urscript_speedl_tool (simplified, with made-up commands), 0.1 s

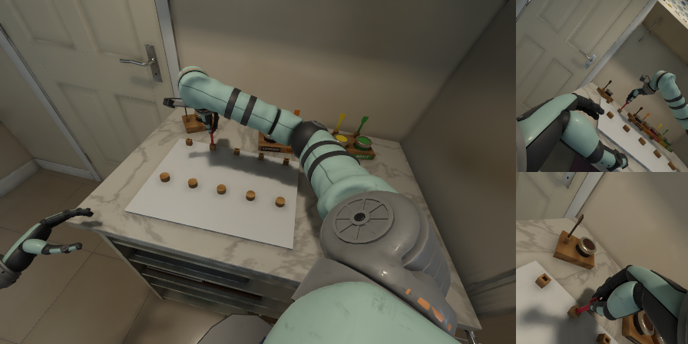R -114 393 561, 0 100 0, 19 0 98, 0, tips 13 33 104, 18 44 104, 3 44 104. L -335 431 218, 95 3 30, 30 0 -95, 68, tips 13 1 104, 18 -80 106, 3 -80 105. Base. Head -48 41. Camera 489, 7 72 70, 100 -10 0

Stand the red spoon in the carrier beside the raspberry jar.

right: speedl(in_tool([-0.007, -0.002, -0.048, 0.00, 0.00, 0.00]), a=5)
right: rq_move(254)
right: set_thumb([0.000, 0.000, 0.000])
right: set_index([0.000, 0.000, 0.000])
right: set_middle([0.000, 0.000, 0.000])
left: speedl(in_tool([0.000, 0.000, 0.000, 0.00, 0.00, 0.00]), a=5)
left: rq_move(38)
left: set_thumb([0.000, 0.000, 0.000])
left: set_index([0.000, 0.000, 0.000])
left: set_middle([0.000, 0.000, 0.000])
set_base([0.000, 0.000, 0.00])
set_head([0.00, 0.00])
